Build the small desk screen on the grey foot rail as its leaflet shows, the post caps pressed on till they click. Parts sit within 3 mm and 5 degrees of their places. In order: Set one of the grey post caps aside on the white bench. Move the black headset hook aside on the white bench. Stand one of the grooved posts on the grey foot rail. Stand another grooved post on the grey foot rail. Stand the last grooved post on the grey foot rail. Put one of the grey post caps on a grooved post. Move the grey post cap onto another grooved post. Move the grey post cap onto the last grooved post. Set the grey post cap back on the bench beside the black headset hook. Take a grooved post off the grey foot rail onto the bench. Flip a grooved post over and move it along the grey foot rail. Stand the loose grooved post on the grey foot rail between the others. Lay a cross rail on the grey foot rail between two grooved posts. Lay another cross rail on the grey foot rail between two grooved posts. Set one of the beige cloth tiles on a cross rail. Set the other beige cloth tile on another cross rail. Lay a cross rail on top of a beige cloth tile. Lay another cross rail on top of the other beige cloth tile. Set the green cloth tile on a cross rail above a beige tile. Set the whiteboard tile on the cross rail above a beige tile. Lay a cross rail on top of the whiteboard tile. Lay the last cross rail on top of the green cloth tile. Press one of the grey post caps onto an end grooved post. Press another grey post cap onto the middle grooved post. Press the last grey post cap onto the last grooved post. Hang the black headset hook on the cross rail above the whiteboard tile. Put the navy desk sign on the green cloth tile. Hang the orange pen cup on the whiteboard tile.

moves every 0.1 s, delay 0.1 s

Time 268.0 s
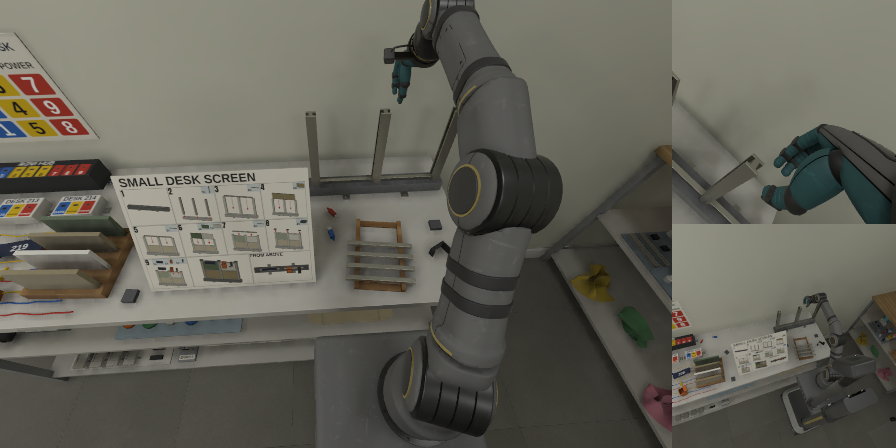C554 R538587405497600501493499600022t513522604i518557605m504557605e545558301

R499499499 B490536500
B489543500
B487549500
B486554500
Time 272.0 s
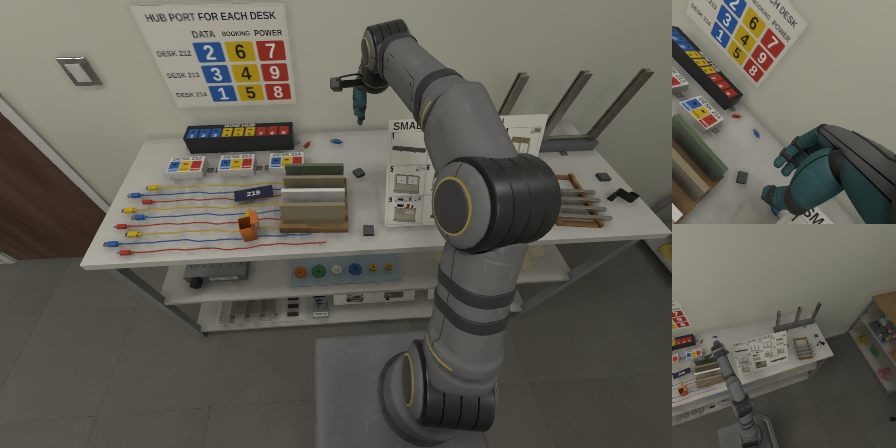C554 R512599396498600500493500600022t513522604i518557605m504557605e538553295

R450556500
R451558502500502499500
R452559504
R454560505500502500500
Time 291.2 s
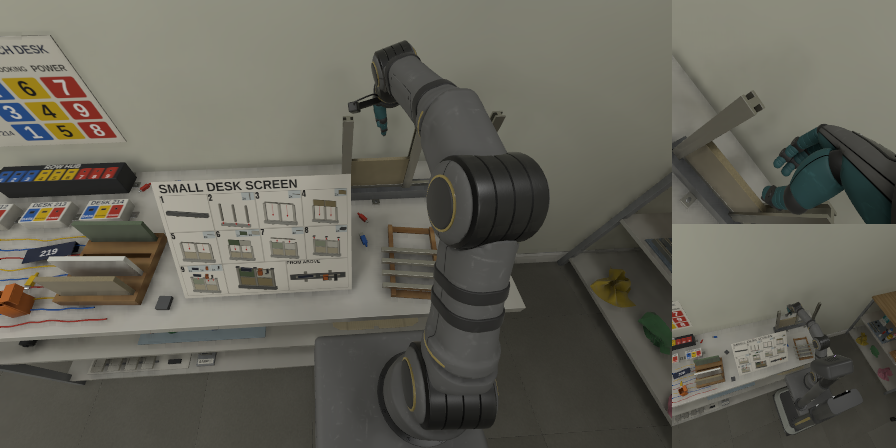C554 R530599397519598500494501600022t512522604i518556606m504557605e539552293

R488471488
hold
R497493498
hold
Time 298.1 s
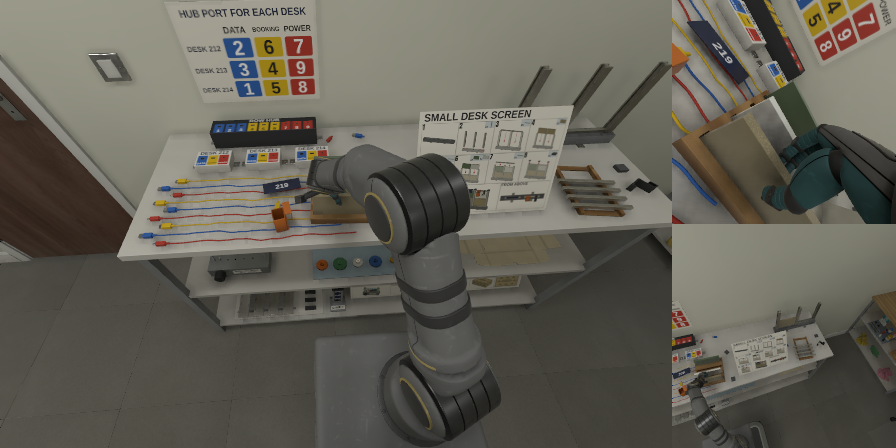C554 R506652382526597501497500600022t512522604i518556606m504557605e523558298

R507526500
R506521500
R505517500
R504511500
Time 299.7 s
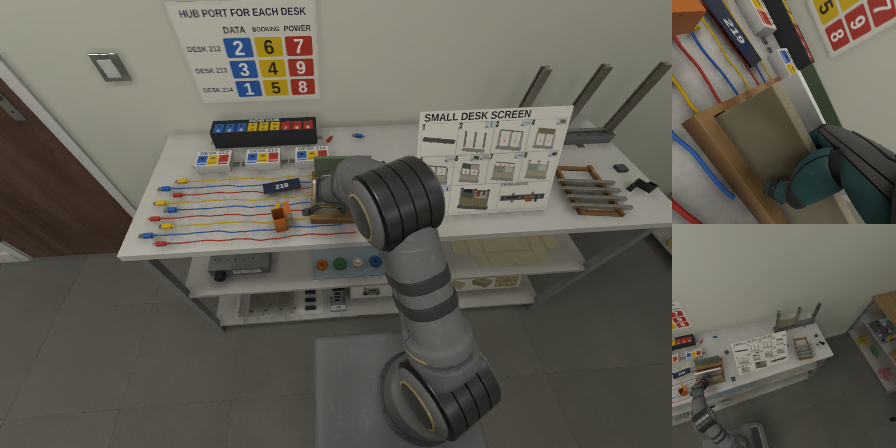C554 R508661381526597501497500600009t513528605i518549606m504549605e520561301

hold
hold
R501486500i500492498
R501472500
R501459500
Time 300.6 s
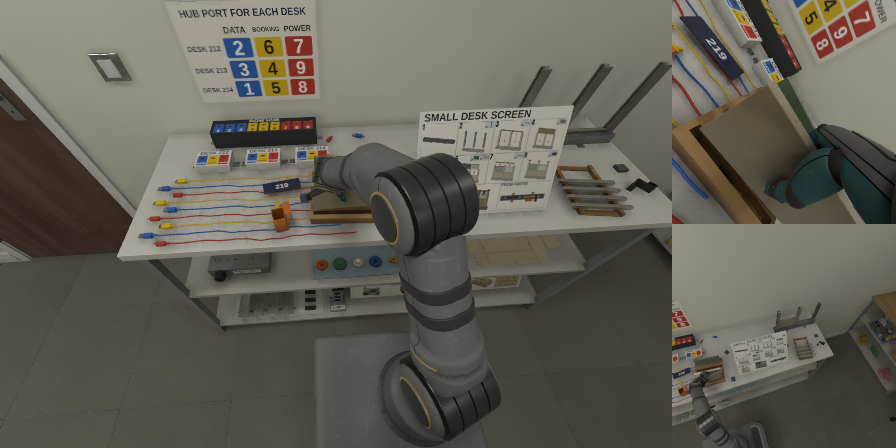C554 R508646382526597501497500600008t512528604i519548606m504549605e525556296

R506447503500500500500
R514441507502499500500
R520435512503499501500
R527431515505498501500
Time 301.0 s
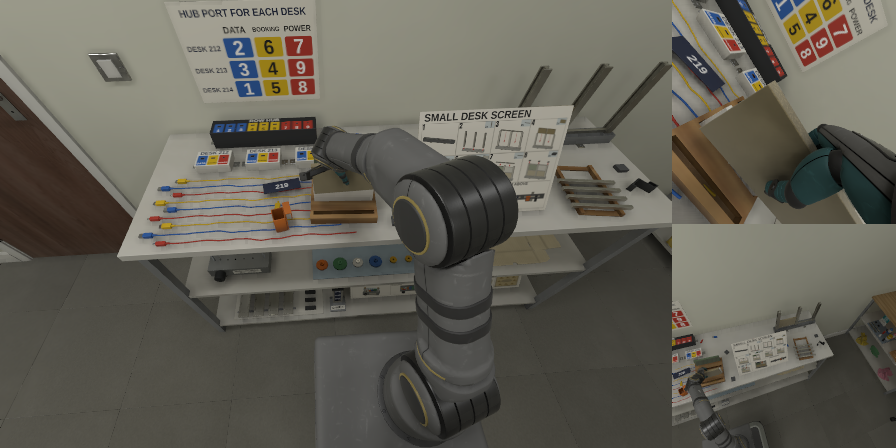C554 R511627383525597503497498600008t512528604i519548606m504549605e531551289

R529429516506498501500
R530428517507499501500
R530428517507499502500
R531429518508499503500
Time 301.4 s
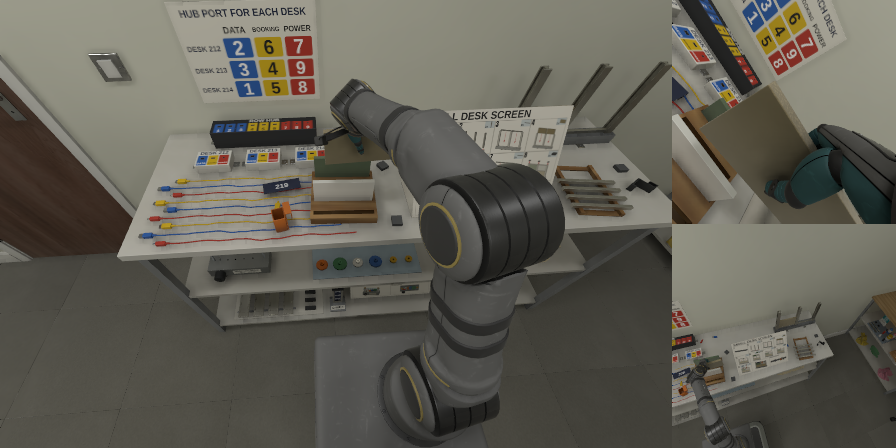C554 R518608388524597509495492600008t512528604i519548606m504549605e535549285

R532431519510499503500
R532441519511500503500
R529454519512500503500
R521471514
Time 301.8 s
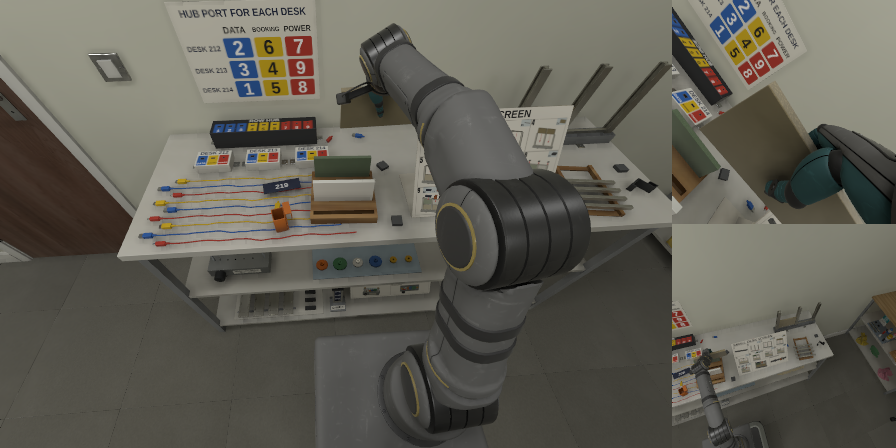C554 R527587394521596518495482598008t512528604i519548606m504549605e538548283

hold
R506494504
hold
R502499501501501500500
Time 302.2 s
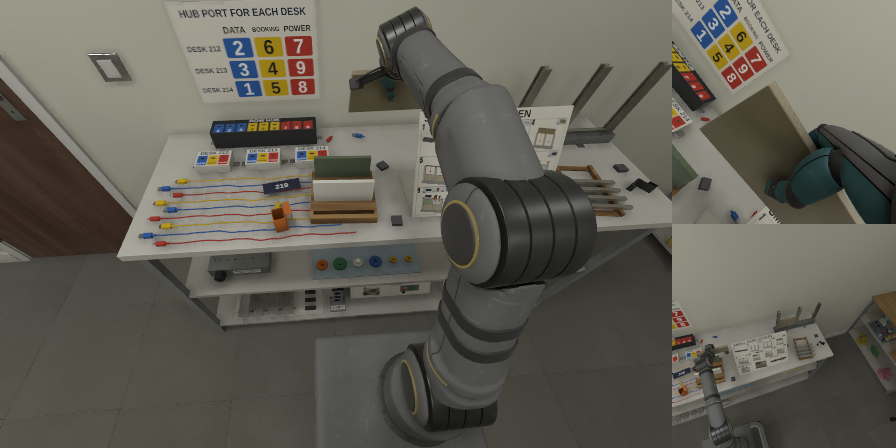C554 R531582397519595524495477597008t512528604i519548606m504549605e539548283

R501499500
hold
hold
hold
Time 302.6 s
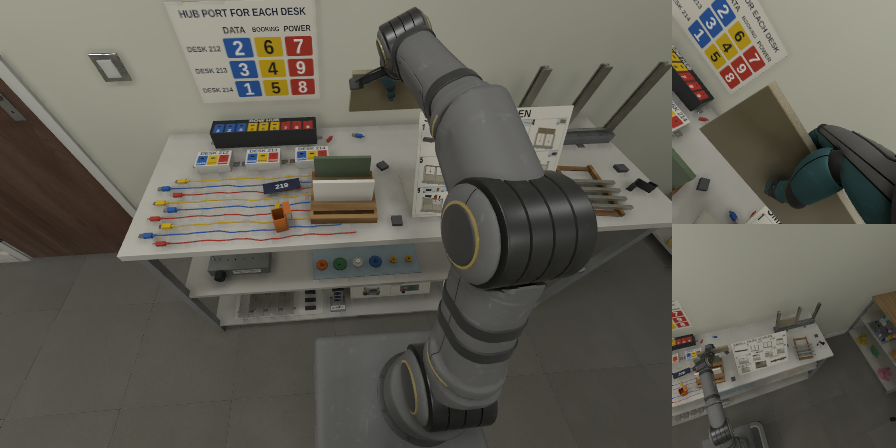C554 R532582397520595524496476597008t512528604i519548606m504549605e539548283

hold
B501498500
B502493500
B504486500
B505480500
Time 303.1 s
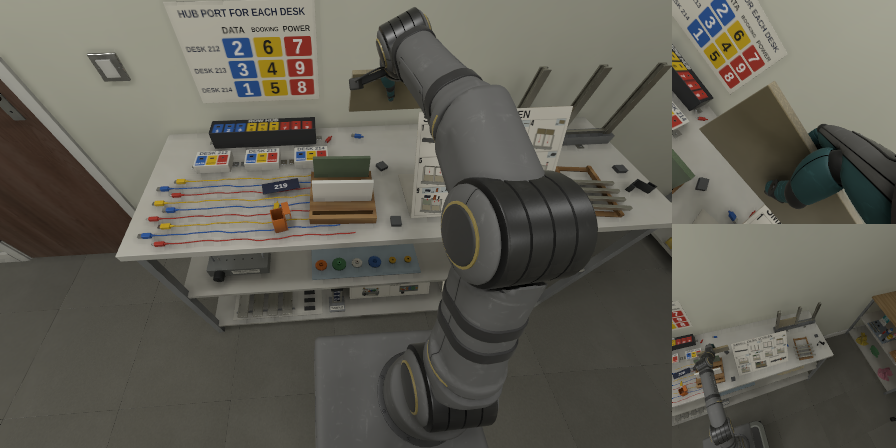C554 R532582397520595524496476597008t512528604i519548606m504549605e539548283

B507475501
B508470501
B510465501
B511460501
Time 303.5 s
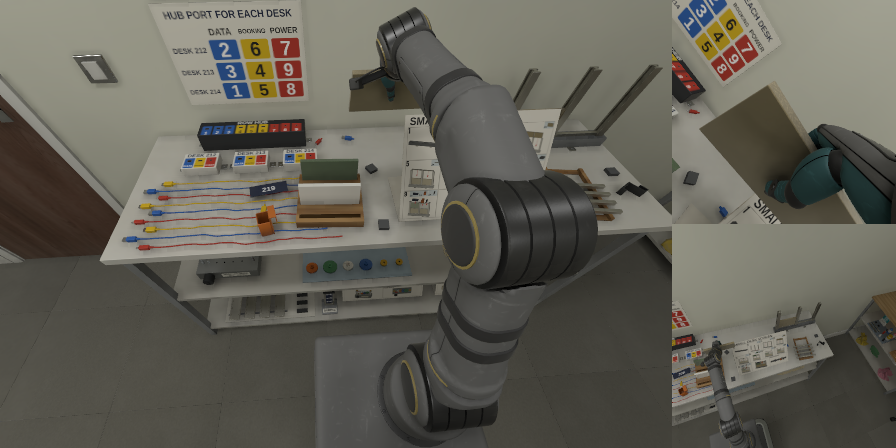C554 R532582397520595524496476597008t512528604i519548606m504549605e537548282

B512455501
B513451501
B515446501
B516442501
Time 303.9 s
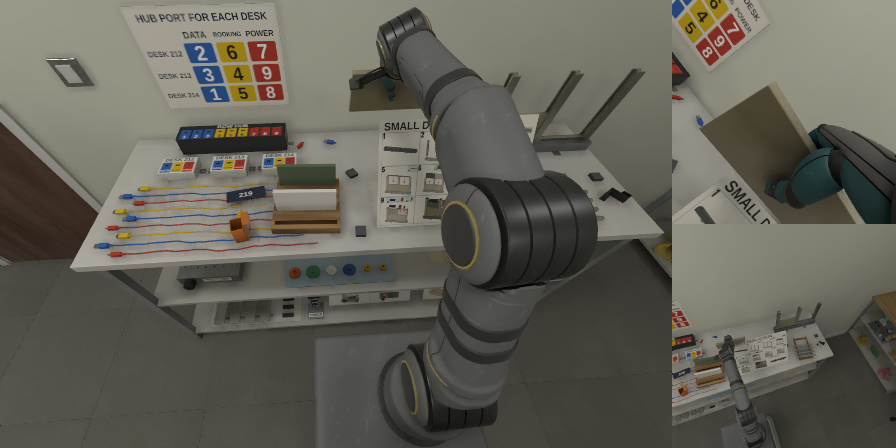C554 R532582397520595524496476597008t512528604i519548606m504549605e539548283

B517439501
B518436501
B519433501
B519430501
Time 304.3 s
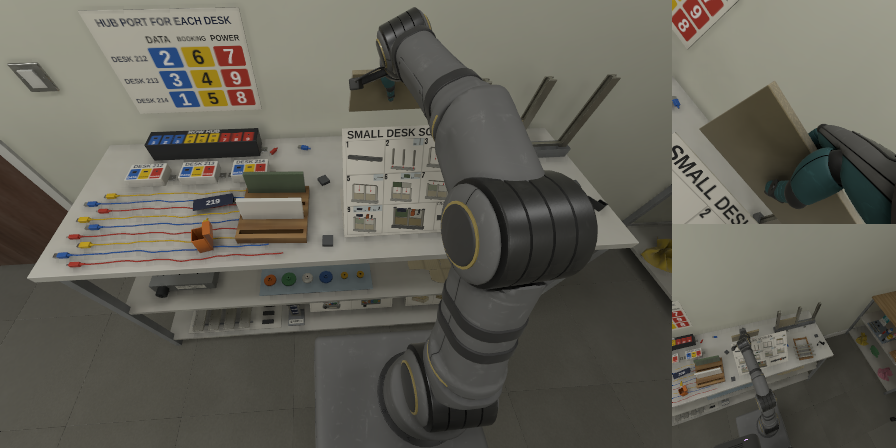C554 R532582397520595524496476597008t512528604i518548606m504549605e539548283

Rt502509497 B520428501
B520427501
B521426502
B521425502
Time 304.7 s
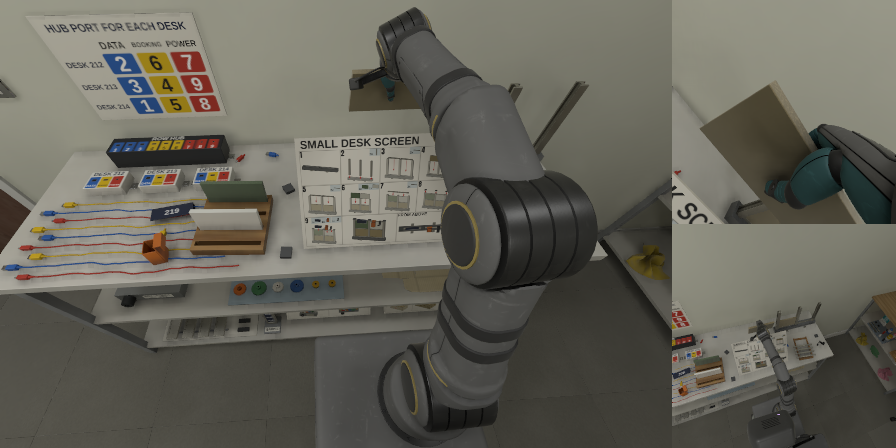C554 R532582397520595524496476597008t513528604i519548606m504549605e539548283

B521424501
B521425501
B521426501
B520427502
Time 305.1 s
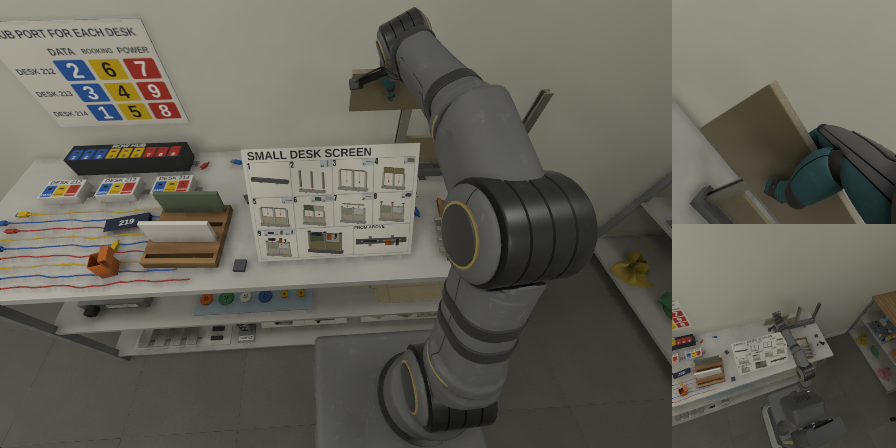C554 R531582397520595524496476597008t513528604i519548606m504549605e538548283

B520428502
B519429501
B519432501
B518435501
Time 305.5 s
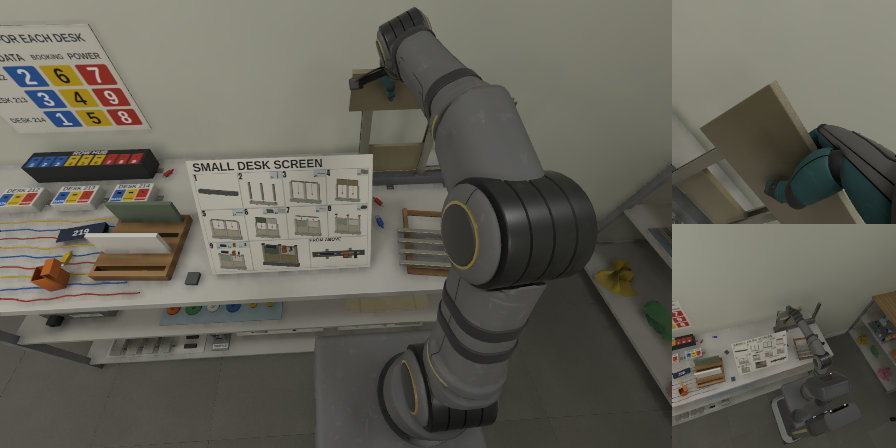C554 R532582397520595524496476597008t513528604i519548606m504549605e535548282

B517438501
B516441501
B515445501
B514450501
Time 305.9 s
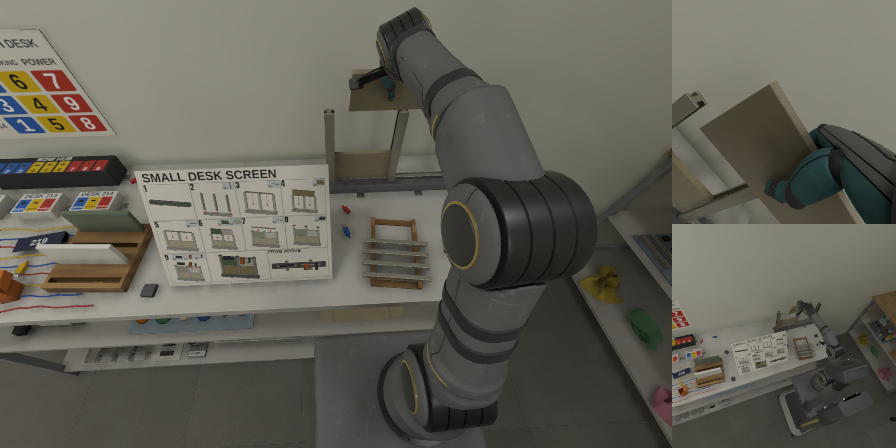C554 R531582397519595524496476597008t513528604i519548606m504549605e538548283

B513454501
B512459501
B510464501
B509469501
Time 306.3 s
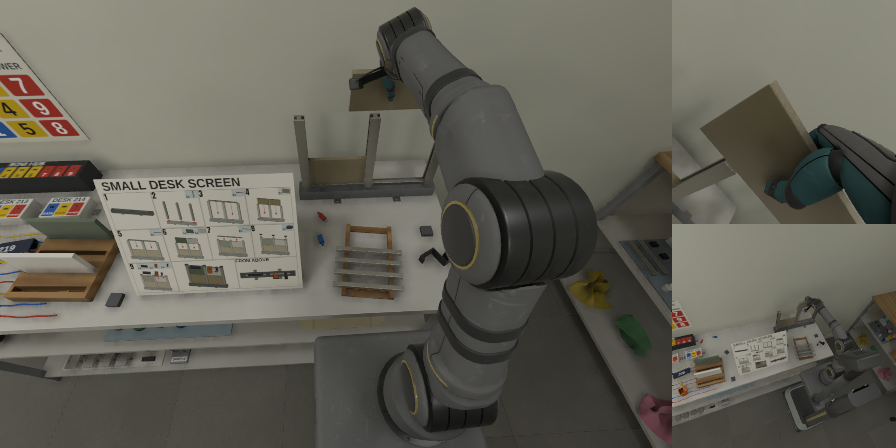C554 R531582397519595524496476597008t513528604i519548606m504549605e536548282

B507474500
B506479500
B504485500
B502491500
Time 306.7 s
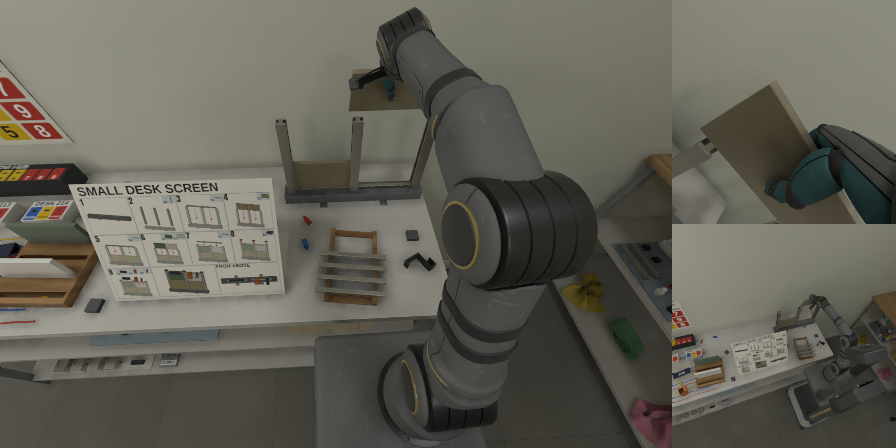C554 R531582397519595524496476597008t513528604i519548606m504549605e538548283

hold
hold
hold
hold
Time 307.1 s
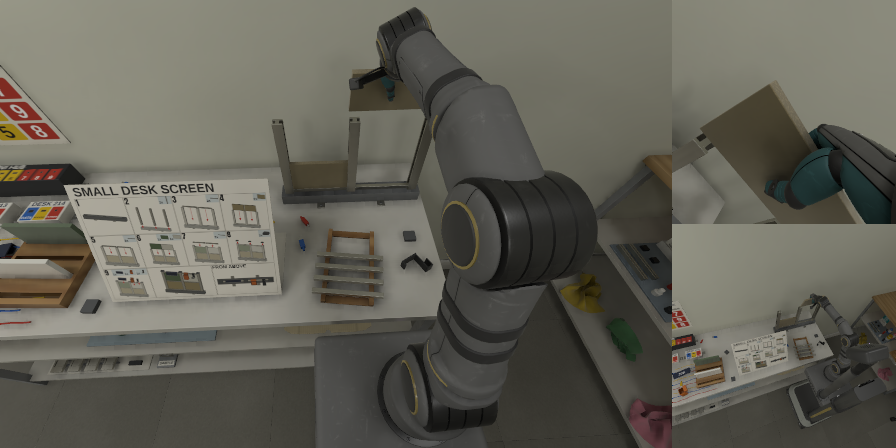C554 R532582397520595524496476597008t513528604i519548606m504549605e539548283

hold
R506502504503501501500
R512506508507501502500
R518511512509501503500
R520515513508500503500
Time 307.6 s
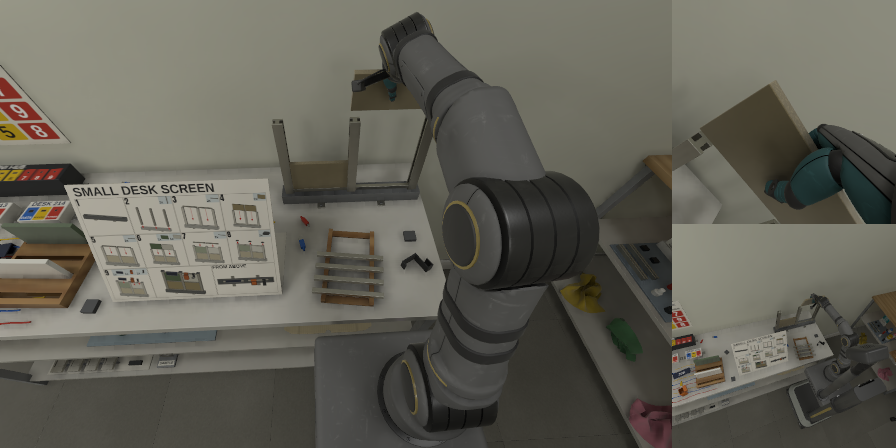C554 R534583399518594529497471596008t513528604i519548606m504549605e539548283

R515512510506500502500
hold
R504503503
hold
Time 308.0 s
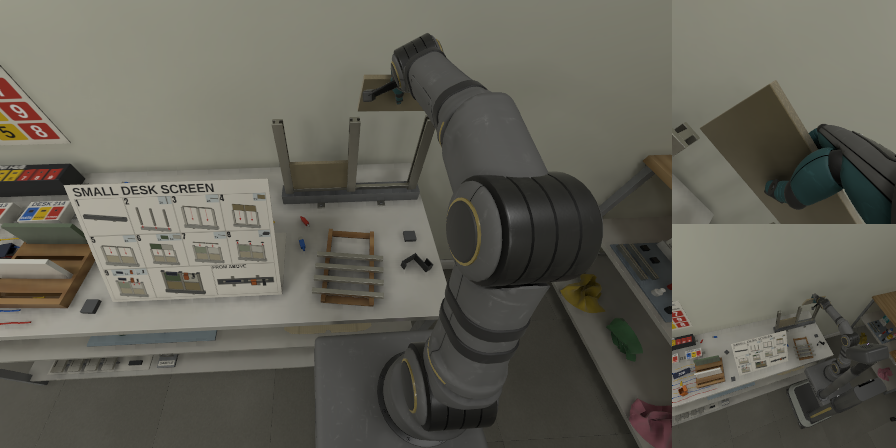C554 R538586402517593534498466594008t513528604i519548606m504549605e540548283

hold
hold
R501504500503502502500
R501509500506503504500
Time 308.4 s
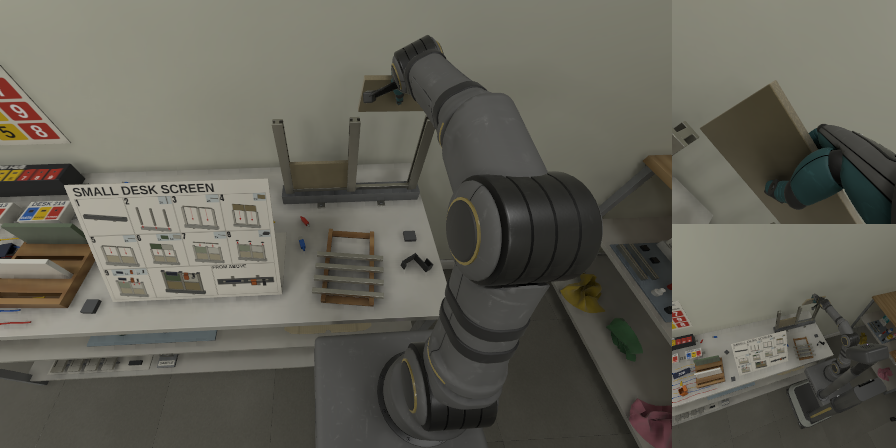C554 R538587402517592534498466594008t513528604i519548606m504549605e540548283

R500512499507503504500
R501513499506502504500
R501511500
R503509500502501501500
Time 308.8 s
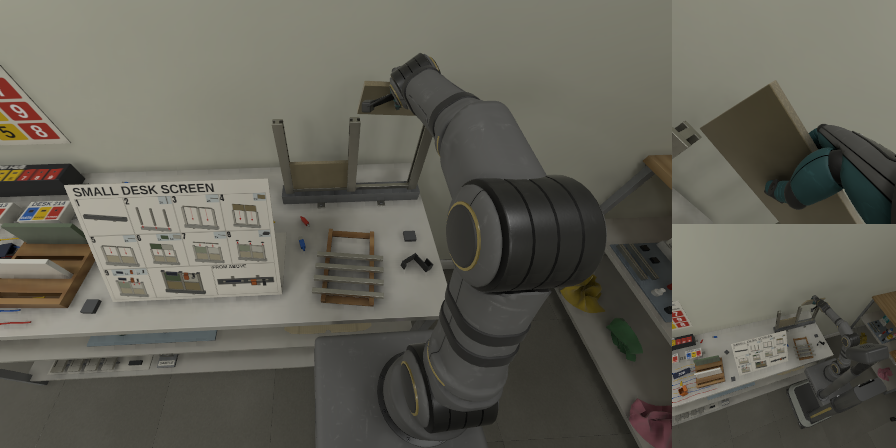C554 R538591402514591540502459591008t513528604i519548606m504549605e539547282

R503508500501500498500
R502507500501500496500
R500506499500500494500
R499506498500500494500
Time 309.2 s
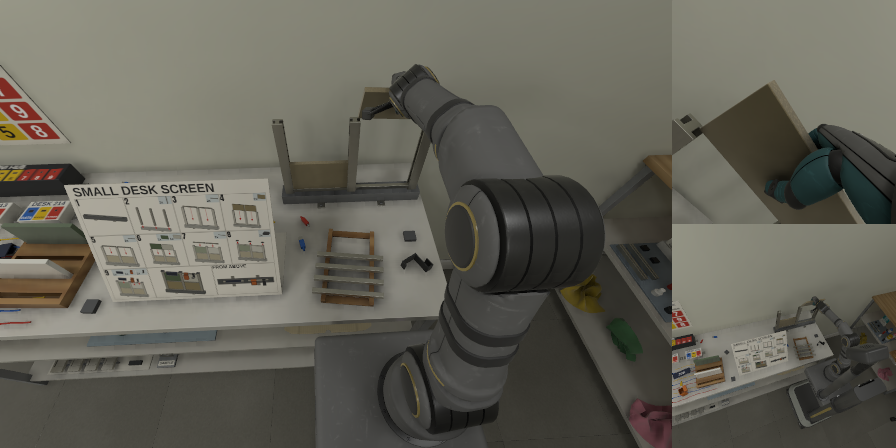C554 R538593402516590541502458591008t513528604i519548606m504549605e539547282

R499504496498500495500
R499502497497500497500
R500500500492500498500
R500499504488500499500
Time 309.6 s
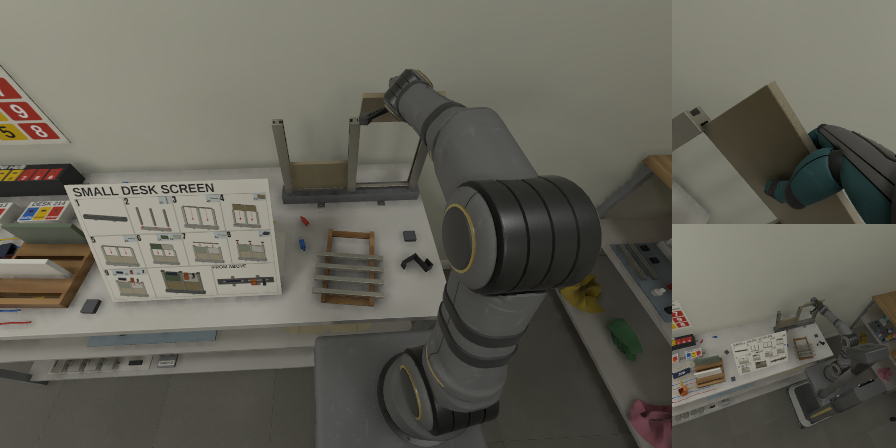C554 R538594401520590539500460592008t513528604i519548606m504549605e538547281

R500499507484500499500
R499500508482500500500
R499500509481500500500
R499500509481500500500
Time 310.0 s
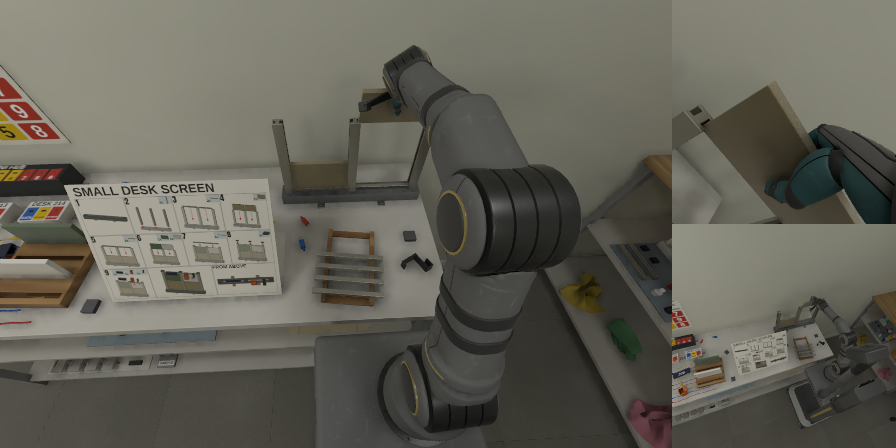C554 R538594402522595522500478597008t513528604i519548606m504549605e539550289

R499500509482500500500
R499500509483499499500
R500501508487499499500
R500502507491499500500
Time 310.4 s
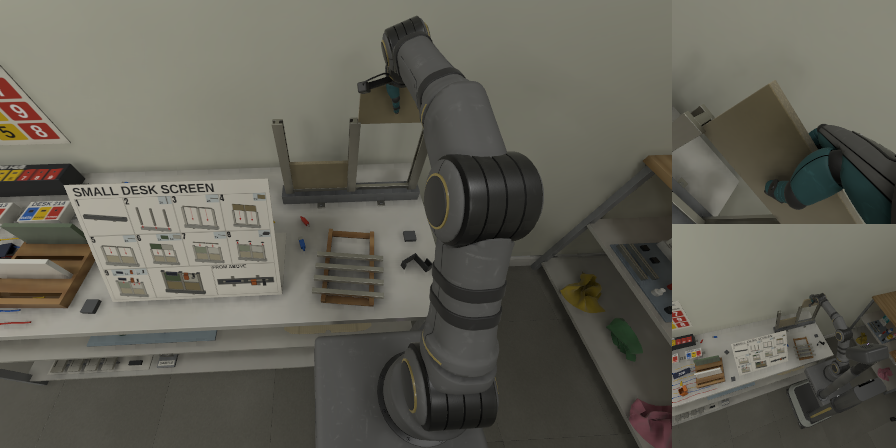C554 R537594404522597506499494600008t513528604i519548606m504549605e539554296

R500502505495500500500
hold
hold
hold
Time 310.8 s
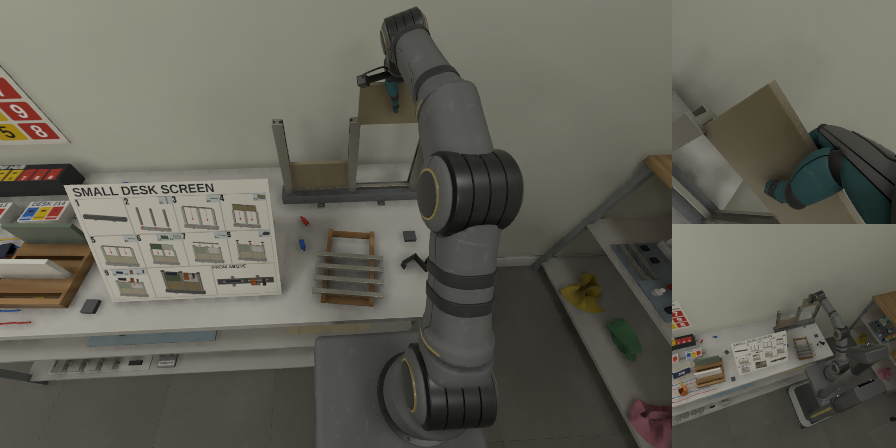C554 R537595406523597500499500600008t513528604i519548606m504549605e538558302

hold
R501507500
R501515500
R501521500t502509498i499492497
R501523500
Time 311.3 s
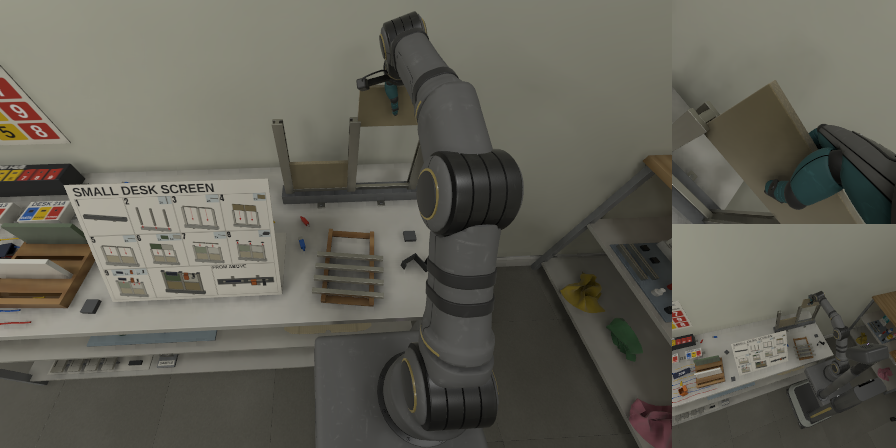C554 R537598406523597500499501600008t513528604i519548606m504549605e538557302

R501524499
R501525499
R501530499
R500537500
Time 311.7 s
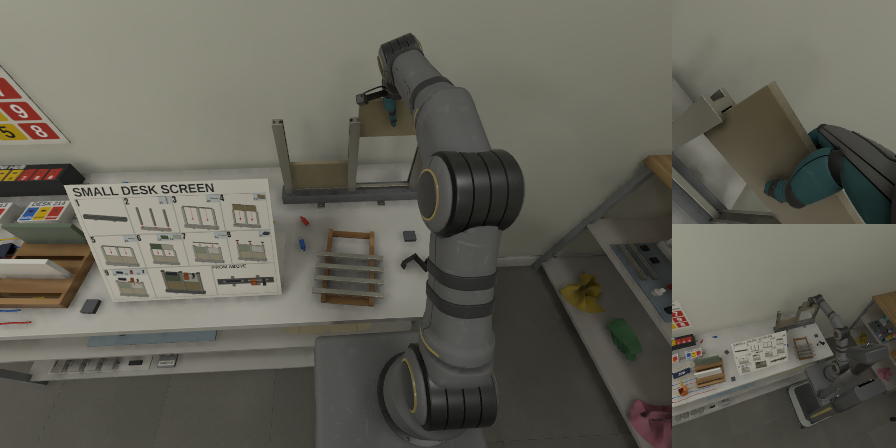C554 R538606406523597500499500600008t513528605i518548606m504549605e538557302

R500543500
R500547500
R501548500
R501549500
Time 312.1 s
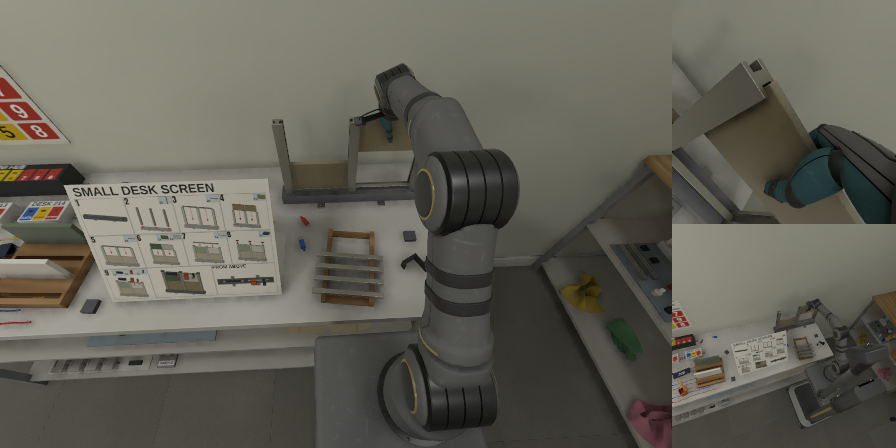C554 R537620406523597500499500600008t513528605i518548606m504549605e538558303

R501550500
R500550500
R500550499
R500549499
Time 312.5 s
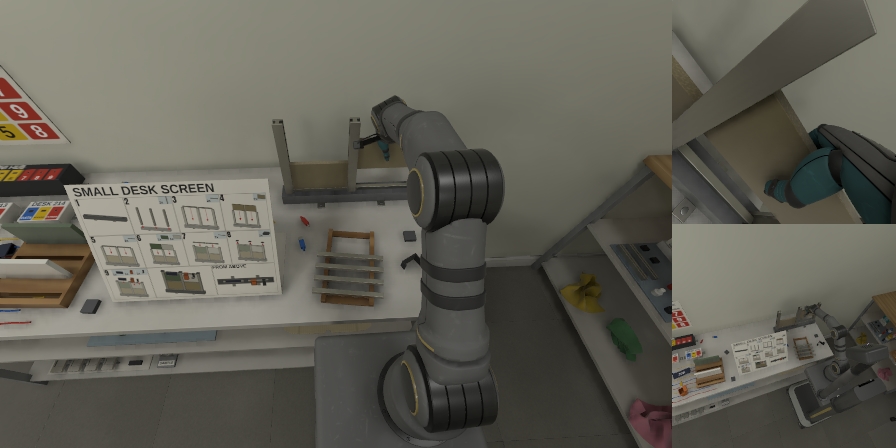C554 R537635406523597500499501600008t513528605i518548606m504549605e536561306

R501543500
R501536500
R501527500
R500519499
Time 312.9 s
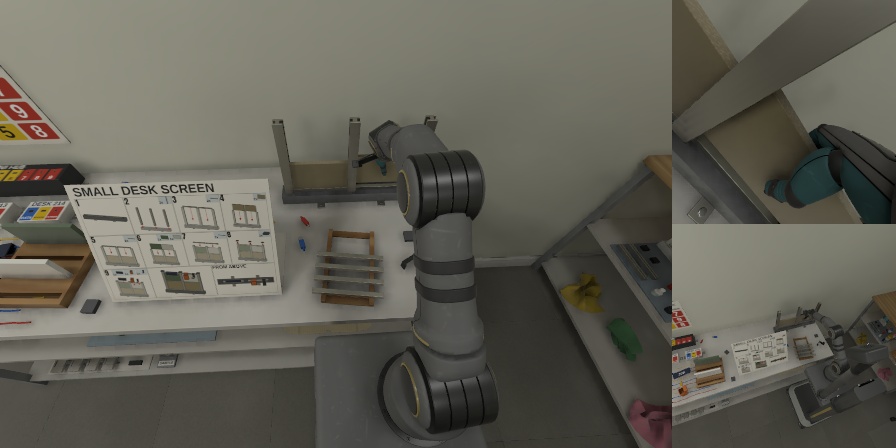C554 R537648406523597500499501600008t513528605i518548606m504549605e534565310

R501511499
R501505500
hold
hold
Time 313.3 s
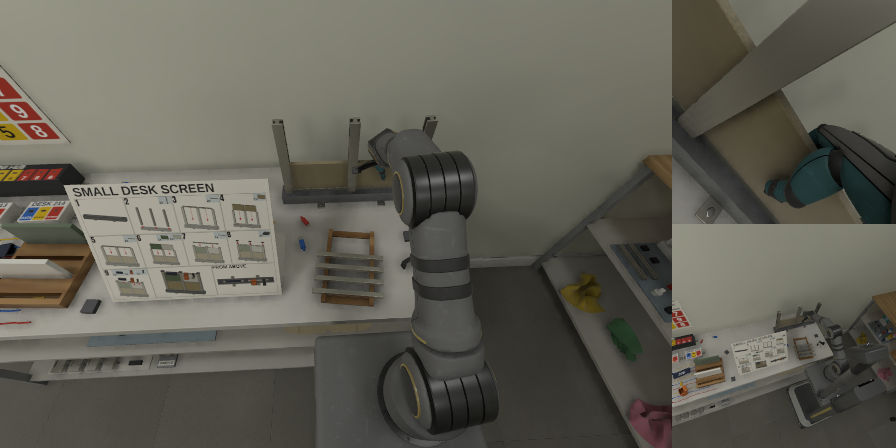C554 R537650406523597500499500600008t513528605i518548606m504549605e533566311

hold
Rt501505499i499496499m500499500
Rt500501500i500500501m500499500
Rt500499500i500501500m500501500
Rt500498500i500501500m500502500
Rt500498500i500502499m500503500
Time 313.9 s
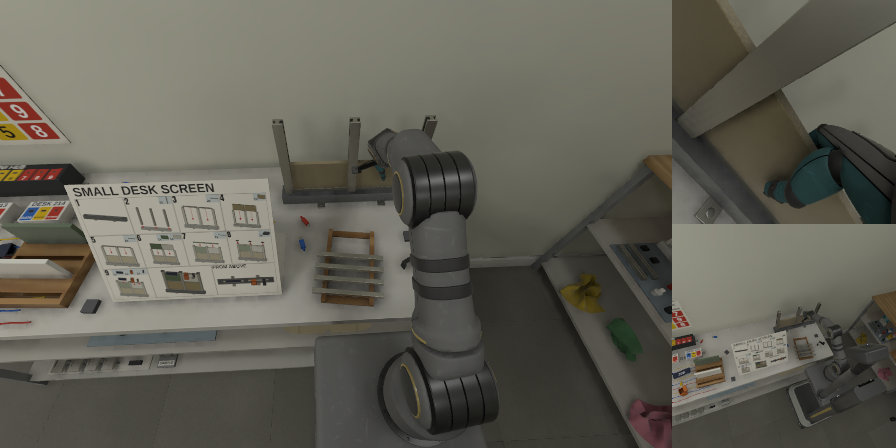C554 R537650406523597500499500600011t513526605i518549607m504550605e533566311

Rt500497500i500503499m500503500
Rt500494500i500510499m500506500
Rt500496500i500508500
Ri500505500
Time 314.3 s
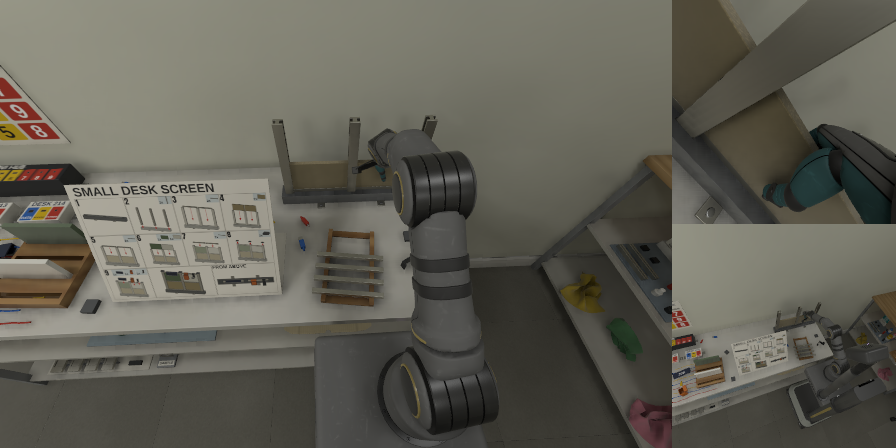C554 R538651406523597500499500600022t512522605i518556606m503556605e533566311

hold
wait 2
R500494500i499500500
R500484500
R500473500
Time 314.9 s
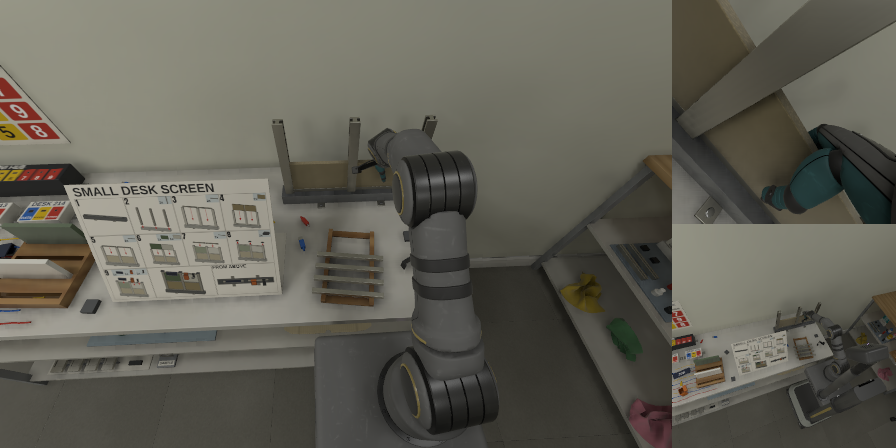C554 R537649406523597500499500600024t512521605i518557606m503557605e534566310

R501466500
R501463500
R501462500
R500462499
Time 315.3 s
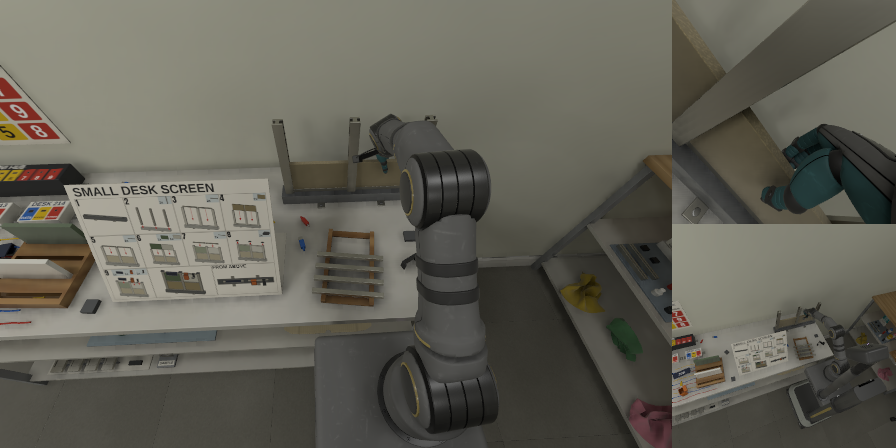C554 R537640406523597500499500600024t512521605i517557606m503557605e535563308

R501463500
R500470500
R500481500
R501490500
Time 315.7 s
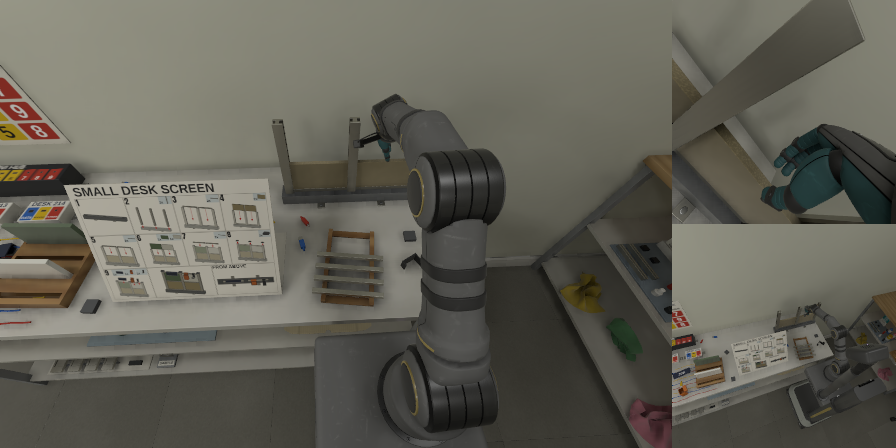C554 R537629406523597500499500600024t512521605i517557606m503557605e537560305

hold
hold
hold
hold
R503493486499501502500
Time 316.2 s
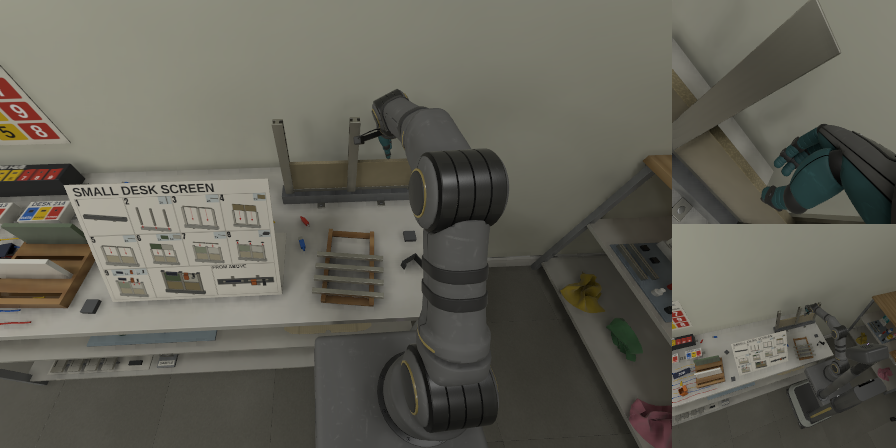C554 R537628406523597500499500600024t512521605i517557606m503557605e537559304

R505488471499501504500
R503488451498502506500
R496495439497502507500
R486509434496503507500
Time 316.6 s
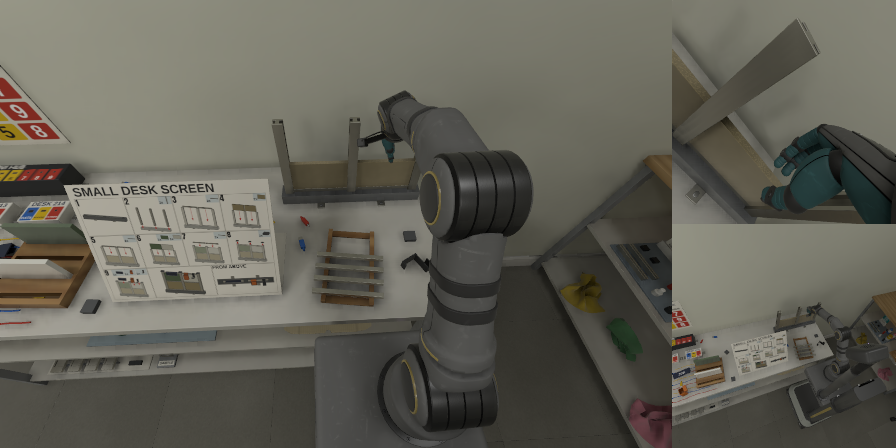C554 R538625394518598498501502600024t512521605i517557606m503557605e538553295

R477521435495503507500
R470532439495504506500
R466539443495504506500
R464543447495504506500
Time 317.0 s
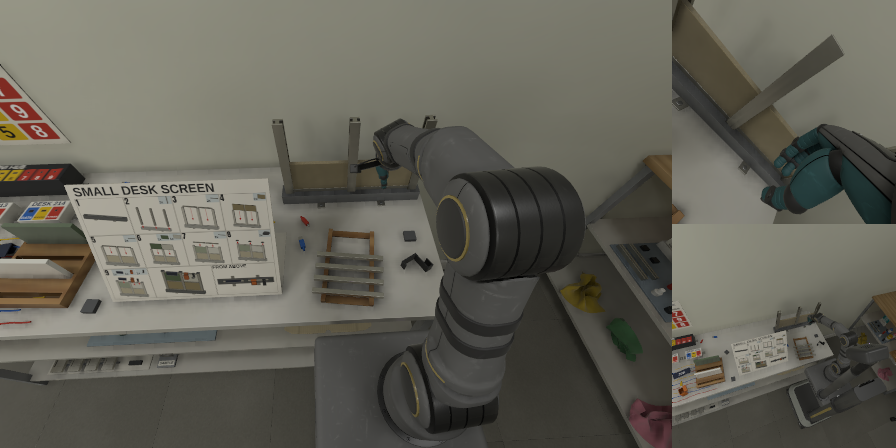C554 R530633375511599494504506600024t512521605i517557606m503557605e537548283

R464545449495503506500
R465545449495503507500
R466543449495502507500
R471537452495502507500
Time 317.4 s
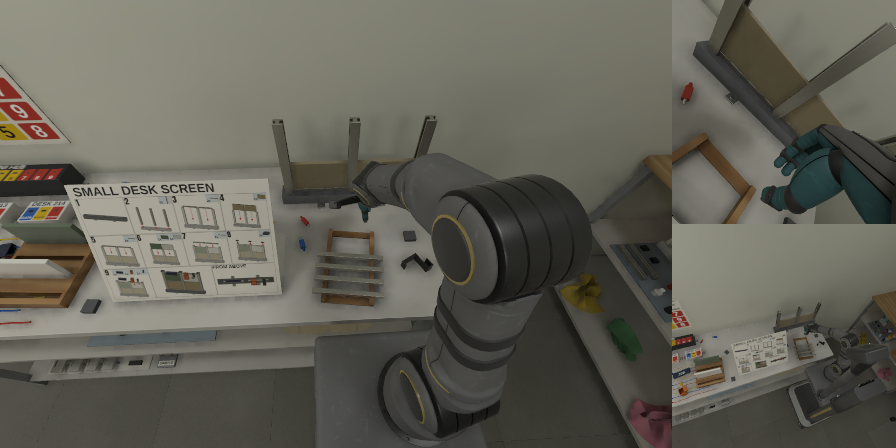C554 R519647359504599489507511599024t512521605i517557606m503557605e535547280

R477530458495501506500
R485520471496501504500
hold
hold
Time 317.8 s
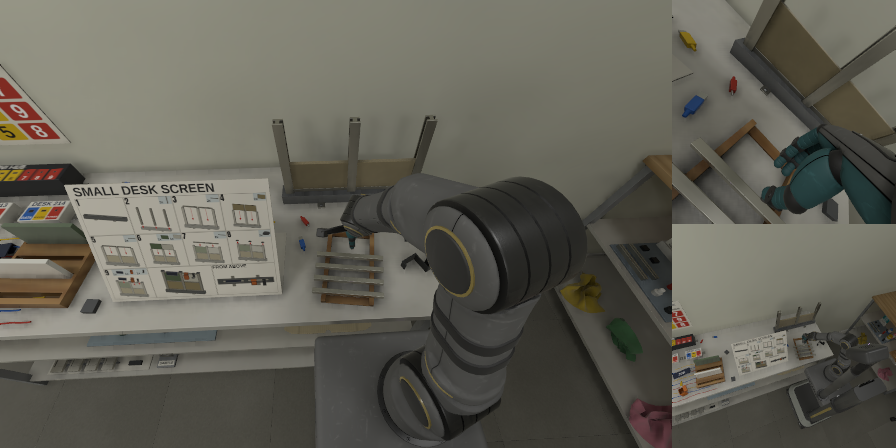C554 R513654348499599485507515599024t512521605i517557606m503557605e534547279

hold
hold
hold
R501511499
R500521497
